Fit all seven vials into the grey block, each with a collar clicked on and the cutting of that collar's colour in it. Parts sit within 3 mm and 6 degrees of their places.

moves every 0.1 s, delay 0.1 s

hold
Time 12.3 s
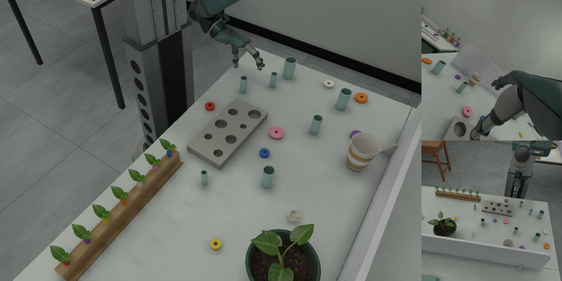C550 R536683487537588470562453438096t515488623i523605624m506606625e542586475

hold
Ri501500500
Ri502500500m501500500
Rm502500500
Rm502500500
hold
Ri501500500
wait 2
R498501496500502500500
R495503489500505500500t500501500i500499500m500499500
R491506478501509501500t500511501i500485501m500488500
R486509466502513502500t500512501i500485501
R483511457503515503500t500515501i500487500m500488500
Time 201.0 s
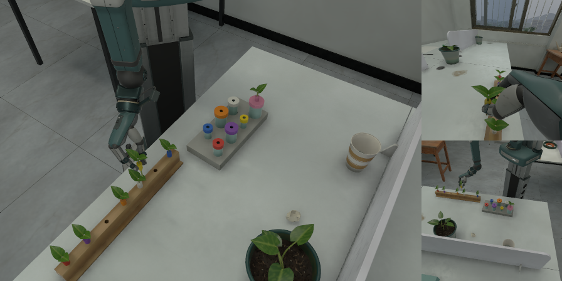C550 R458687390542581459430500428002t515533624i516558626m507543567e452558434

R543504537500490500500
R543503537500489500500
R543503537500489500500
R543504537500488499500
R543504536500487499500
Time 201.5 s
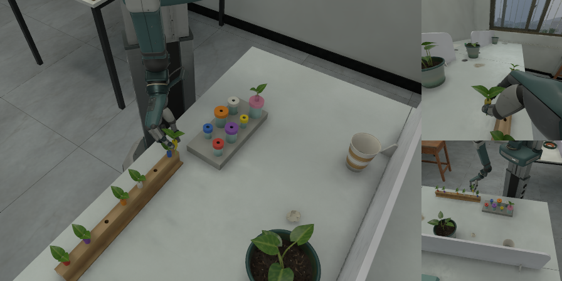C550 R480689410549581468445499416002t515533624i516558626m507543567e467562432

R543504536501486500500
R543503537501485500500
R543503538500484499500
R544503537500484499500
R543504537500483499500
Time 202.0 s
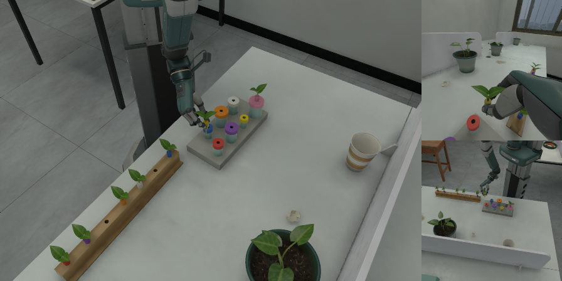C550 R502691430555581482469500405002t515533624i516558626m507543567e488568434

R543504537500482500500
R543505537500482500500
R542506536501482499500
R539509534501484499500
R534513530500485499500
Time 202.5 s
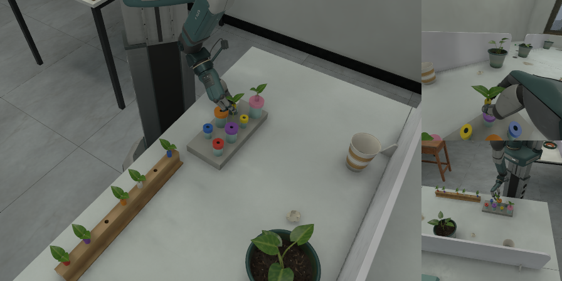C550 R524694450558581500501500400002t515533624i516558626m507543567e512573445

R524515521500490500500
R513513512500494500500
R505508505
hold
hold
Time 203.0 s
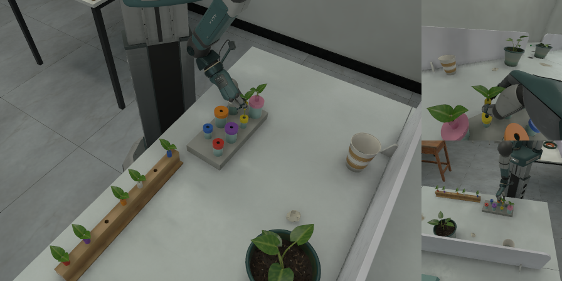C550 R532700458558581508514500401002t515533624i516558626m507543567e523580454

Rt501506499m500501499
hold
R500503499
R500507498
R500511498
R500513499
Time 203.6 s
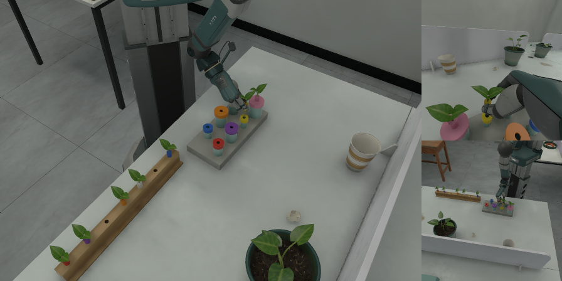C550 R533701457558581508514500401003t515533625i516558626m507544566e523581454

R500514500
R500514500
R499513500
R499512500
R500510500
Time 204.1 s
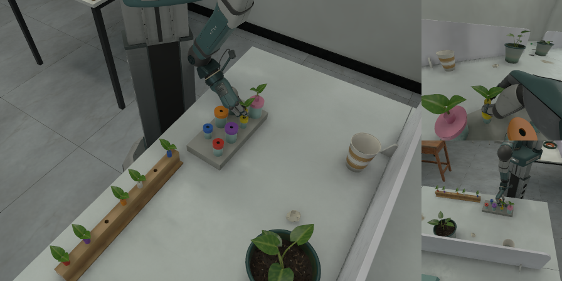C550 R533708457558581508514500401003t515533625i516558626m507544566e524589453

R500508500
R500504500
hold
R499500500
hold
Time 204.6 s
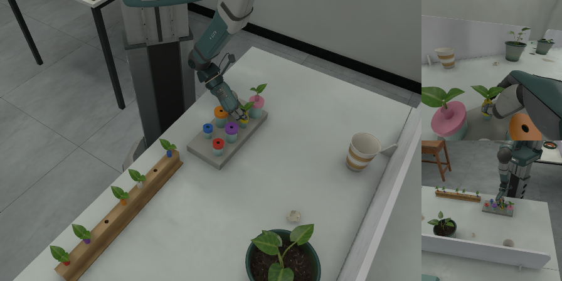C550 R533712457558581508514500401003t515533625i516558626m507544566e524592454

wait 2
Rt501504499i501497499
Rt499500500i500499500
Rt500498500i500502500
Rt500495500i499504500
Rt500491499i499510499m500500502
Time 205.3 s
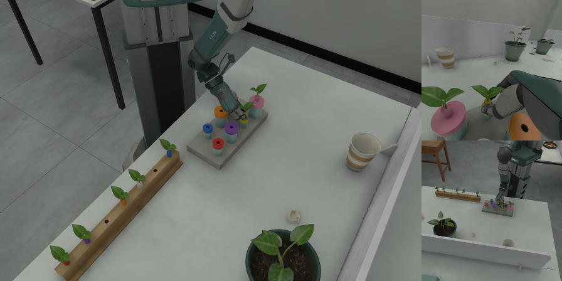C550 R532712457558581508514500401006t515531625i516559626m507544566e523592454

Rt500493499m500498504
Rt500498499i500505499m500499504
Rm500499504
R496498500500501500500t500502500i500499500
R490492500500503500500m500500502
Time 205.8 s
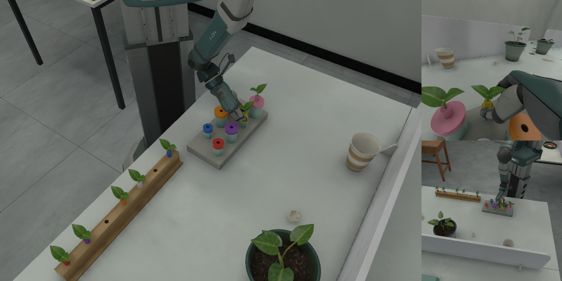C550 R532712457558581508513500401014t515526624i515567625m507543571e523592454

R482487499500505500500m500500502
R475484497500507500500t500501500
R468483491500511499500t500499500i500501500m499501502
R461484483500515499500
R457485477500518499500
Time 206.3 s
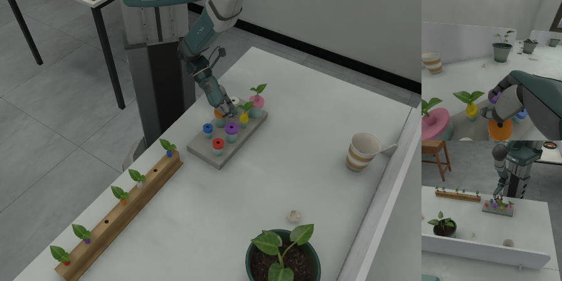C550 R520704454559581500499500400014t515526624i515567626m506543574e517589447

R458487475500519499500
R459489474499519498500
R459490473498519498500
R458491472498519498500
R458491471499519498500
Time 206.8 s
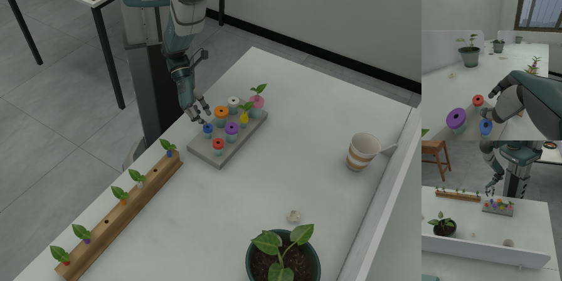C550 R498698440558578478466499406015t515526624i515568626m506544574e493585434

R458492470498519497500
R457494469497519497500
R456497467497518497500
R456501465497517497500
R457503464497515497500
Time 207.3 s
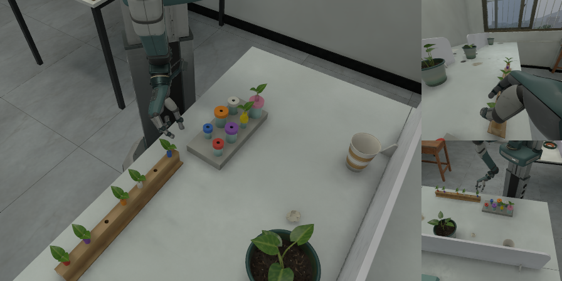C550 R476695422552574457437499423015t515526624i515568626m506544574e469580428

R458502464497514497500
R457501465497514497500
R455502466496513497500
R455503467496512498500
R454504467496512498500
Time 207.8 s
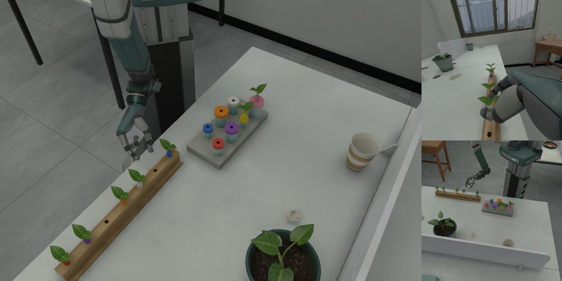C550 R453696402543567440419499441015t515526624i515568626m506544574e450578429

R455505467497511498500
R455506467497510498500
R456508466497509498500
R457510465497508499500
R461512463497506499500
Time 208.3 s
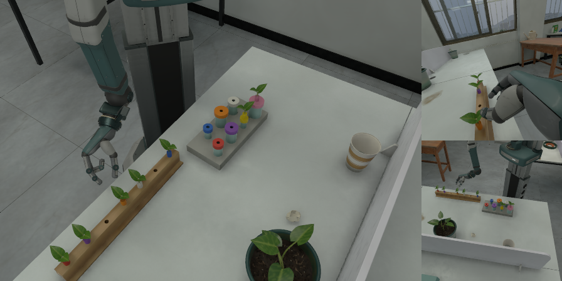C550 R430699383534562429410500457015t515526624i515568626m506544574e437580432

R466516460498505499500
R474519459
R484522460499500500500
R493520467
R500516477500499500500
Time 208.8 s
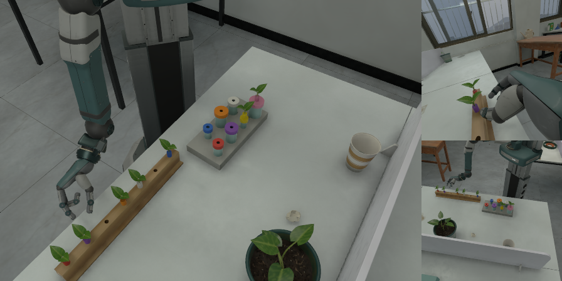C550 R417709362531559425408500461015t515526624i515568626m506544574e433593433

R503509488500499500500
R502504496
hold
hold
R503505494500499500500
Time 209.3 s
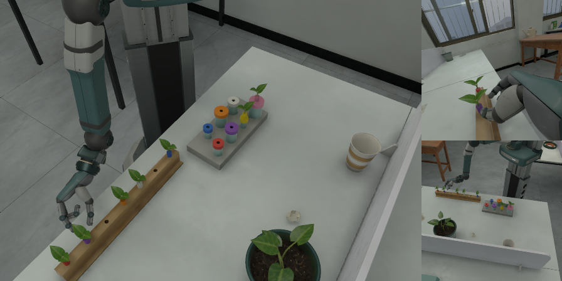C550 R418712357532559426408500460015t515526624i515568626m506544574e435599434

R506510488500498500500
R506511487
R504508489500498500500
R504507492
R504505493
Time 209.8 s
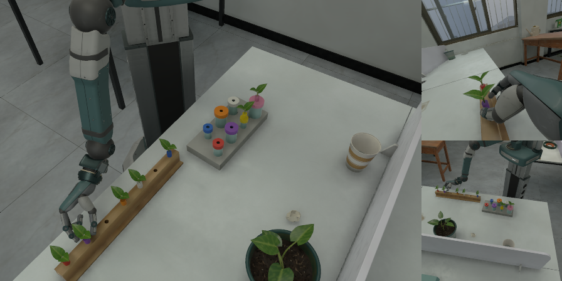C550 R420716352534559427409500458015t515526624i515568626m506544574e437605434

R502504496
hold
hold
Rt500505500i500494500
hold
Ri500494500
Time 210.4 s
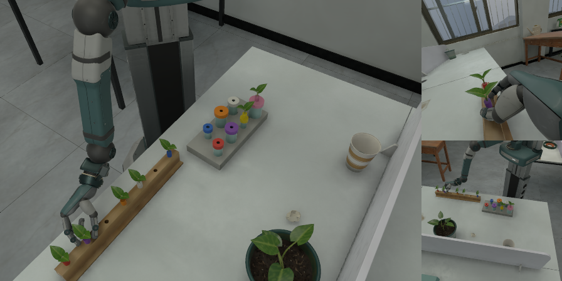C550 R421717350535559427410500457014t515526624i515568626m506544574e438608434

Rt500504500i501494500
Rt500503500i501494500
Rt500503500i501494500
Rt500501500i500497499
Rt500505499i500494498m500500498
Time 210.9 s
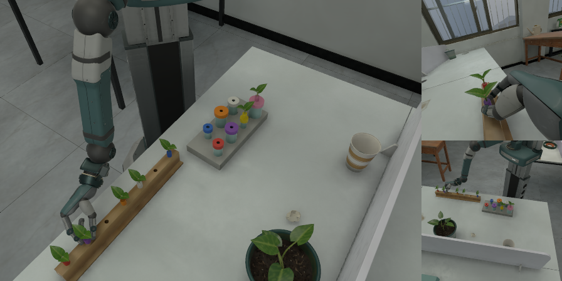C550 R421717350535559427410500457005t515531624i516559626m506544574e438608434

R500498500m501500497
R500491500t500507498i501494498
R500483500m500500497
R500476500m500500497
R501473500m500500497
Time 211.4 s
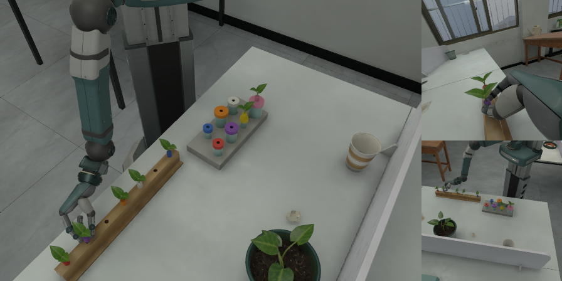C550 R421714350535559427410500457004t515532624i516558626m507544571e437604433

R504473502500499500500
R509477505m500500497
R522483512500497500500
R535489518500495500500
R544492521500493500500
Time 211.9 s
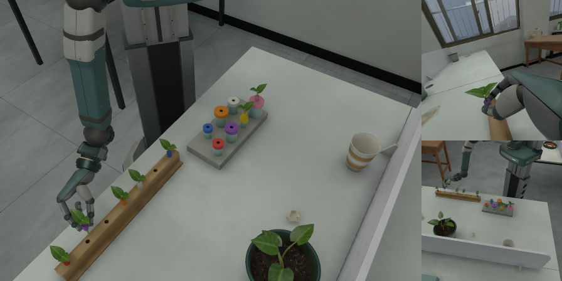C550 R425701353536559428410500455004t515532624i516558625m507544567e438589431

R548494522500492500500
R550496523500492500500
R550498523500491500500
R549498523500491500500
R549497525500491500500
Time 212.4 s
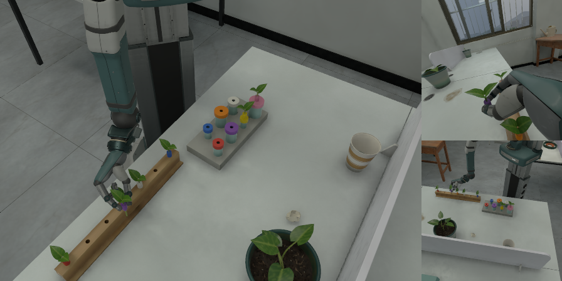C550 R449698365545559433417500444003t515533624i516558625m506544567e449583429

R549497527500491499500
R548498528500491499500
R546498530500490500500
R544497533500490500500
R541497535500490500500
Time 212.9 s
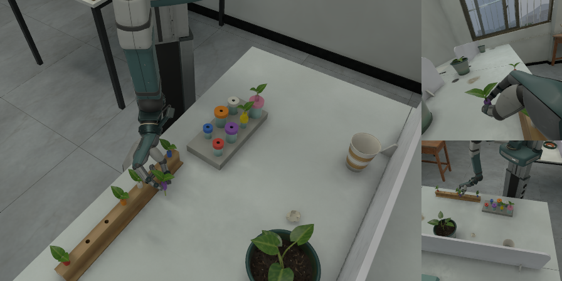C550 R474697381556559442428500431003t515533624i516558625m506544566e464580428

R540497537500490499500
R538497540500490499500
R535497541500490500500
R533497543500490500500
R532498545500489499500
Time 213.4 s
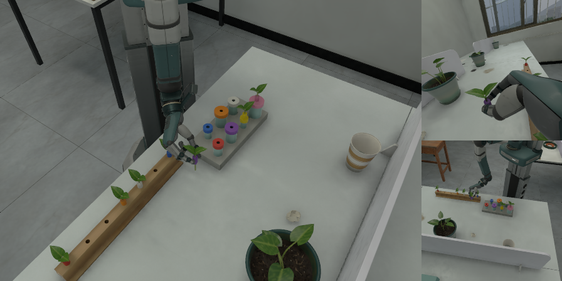C550 R494695401565559453441500419003t515533624i516558625m506544566e479581430

R530498545500489499500
R529498545500489500500
R528498546500488500500
R528499546500487499500t501505499
R527499542500487499500
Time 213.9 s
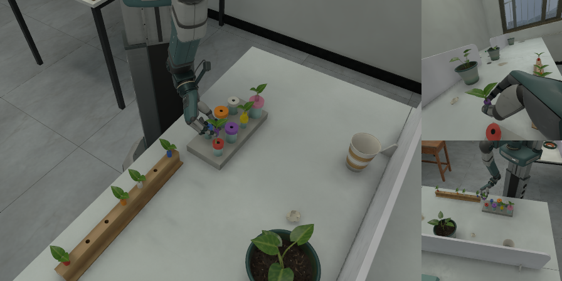C550 R509694426573559467459500409003t515533624i516558625m506544566e495586434

R525501537500488500500
R519503527500490500500
R513505516500494499500
R507504507500497499500
hold
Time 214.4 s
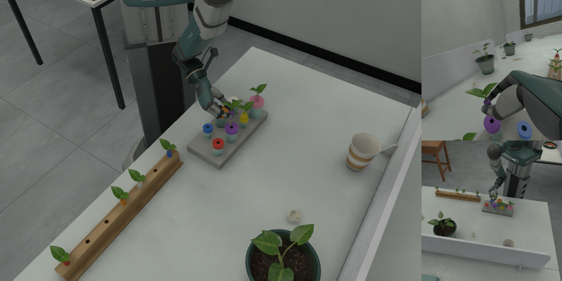C550 R520695443578559481476500403004t515532624i516558625m506544566e509592442

hold
hold
R500504500
R500508500
R500512500
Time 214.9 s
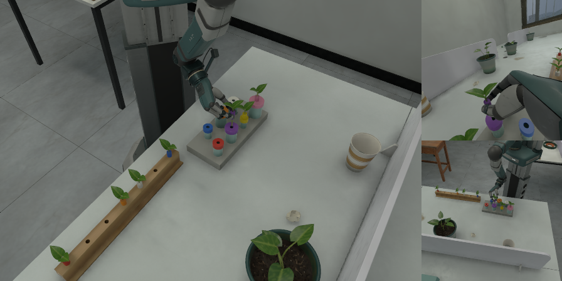C550 R520697443579559481477500403003t516532624i516558625m506544566e510593442

R500513499
R499514500
R499514500
R499513500t501506499i500495499
R500511500
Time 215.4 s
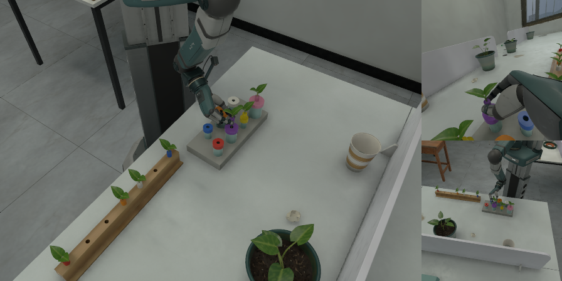C550 R520704443579559481477500403003t516532624i516558625m506544566e509599443

R500510500
R500509500
hold
hold
R500500499
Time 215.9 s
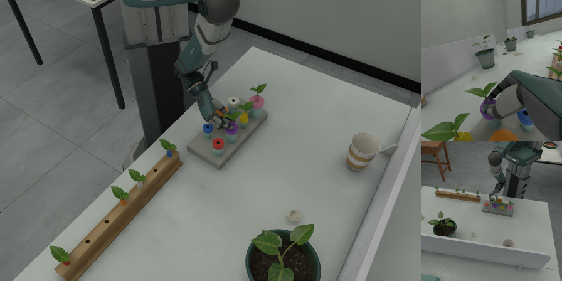C550 R520708443579559481477500403003t516533624i516558626m506544566e509604444

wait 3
Rt500503499i500497499
Rt500501500i500499500
Rt500498500i500502500
Rt500496500i499504500
Rt500492499i499509499m500500502
Rm500501503
Rt500498500i500505500m500501504
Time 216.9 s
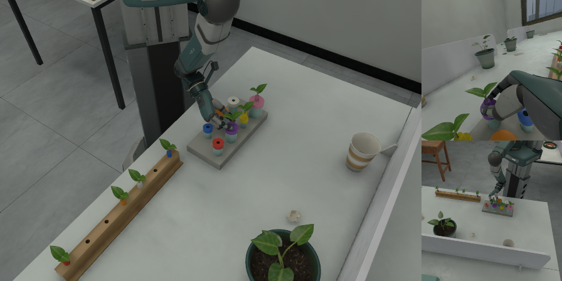C550 R520708443579559481477500403009t516529624i515562626m506544567e509604443

Rt499501500i500501500m500501503
R496497501500501500500
R490493503500502500500m500500502
R482489503500504500500
R474487502500507500500
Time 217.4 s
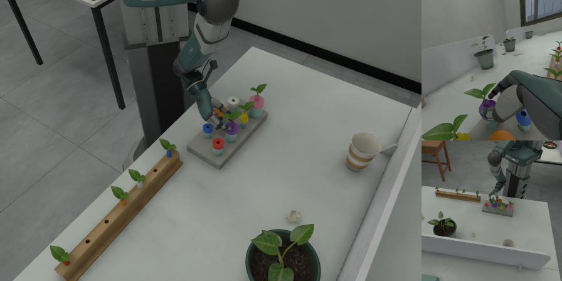C550 R519707444578559480475500403014t515527624i515567625m507545571e508603443

R466489496500511500500t500499500i500501500m500500501
R458493489500515500500
R452496483500518500500m500499501
R450497480500519501500
R450498478501519501500m500499501
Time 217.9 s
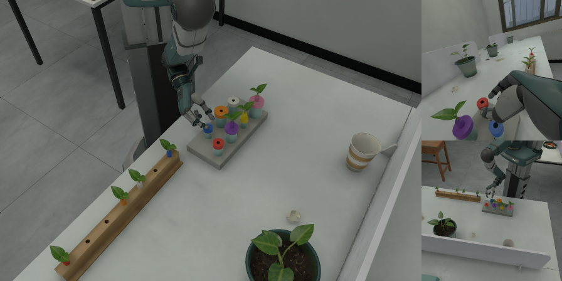C550 R499702439572559463455500411015t515526624i515568625m507545573e491603434

R450499477501518502500m499499501
R451499475501517502500
R451499473501516502500
R452500472501515501500
R452500471501514501500
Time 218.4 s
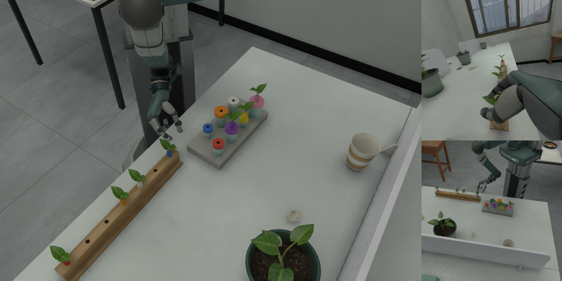C550 R473701426555561444429500430014t515526624i515568625m506543574e464597429

R453500469502513502500
R453501469502511502500
R453503470502510502500
R452504470502510502500
R452505470502509501500
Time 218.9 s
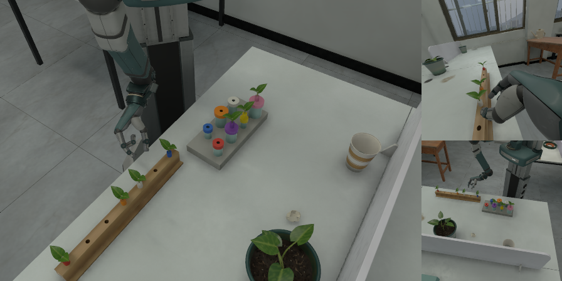C550 R448702409540564435415500447014t515526624i515568625m506543574e444588430

R453506470502508501500
R454507469502507501500
R456507466503506501500
R460507462503504501500
R464506458502502501500
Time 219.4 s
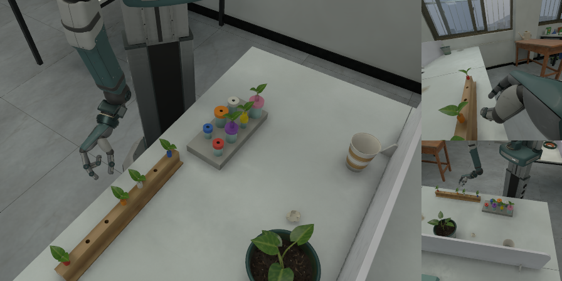C550 R424706392530567432409500460014t515526624i515568625m506543574e431585434

R470505454502501501500
R476503450502499501500
R482502448501498501500
R487502447501498501500
R491502448501497501500
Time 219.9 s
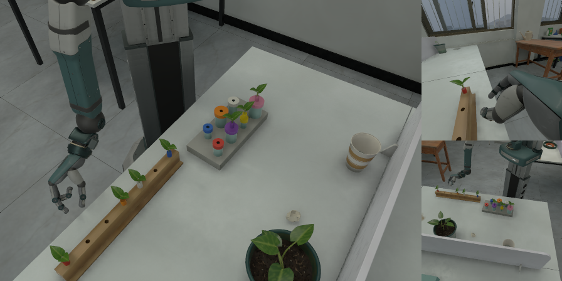C550 R410708366529570434408500460014t515526624i515568625m506543574e429589435

R494503451
R497504460500498500500
R500504473500498500500
R501503486
R500502494
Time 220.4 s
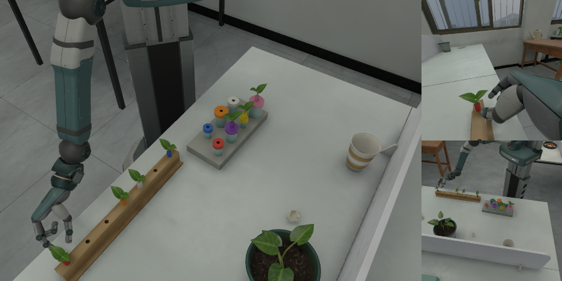C550 R408710343531571437410500456014t515526624i515568625m506543574e433600434

R500501499
hold
hold
R502506496500499500500
R505512491
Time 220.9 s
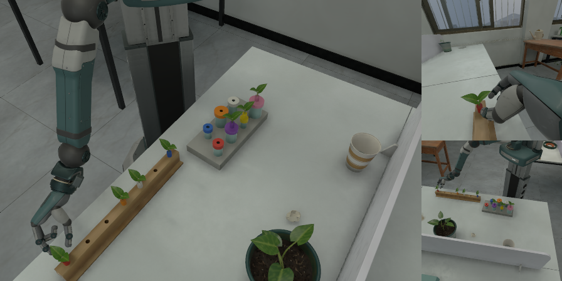C550 R408711341531571437410500456014t515526624i515568625m506543574e433602435

R506513489500498500500
R505510490
R504508493
R503507495
R502504497
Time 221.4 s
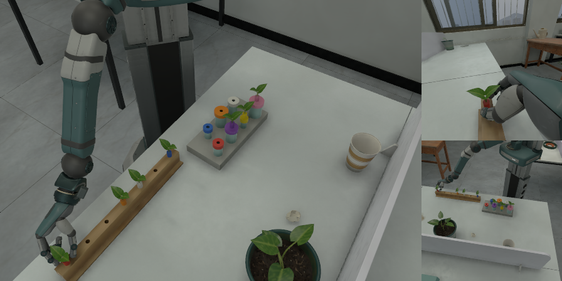C550 R411716337533571437411500454014t515526624i515568625m506543574e436612436

hold
hold
Rt500504500i500495500
R500500500500500501500
Ri500495500
R500500500500500500500t500503500i500494500
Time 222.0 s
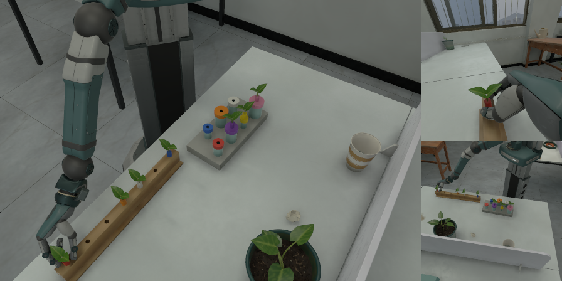C550 R411717336533571437411500454010t515529624i515565626m506543574e436614437

Rt500503500i500495500
Rt500503500i501494500
Rt500503501i500497500
Rt500502499i501496498
R500499500t501504499i501494498m501500497
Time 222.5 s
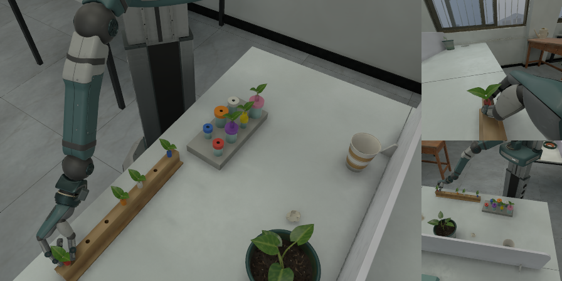C550 R411717336533571437411500454005t515531625i516559626m506543574e436614437

R500492500
R500482500t501507499i501493499
R500474500m500500497
R501471501t500507498m500500497
R505473503
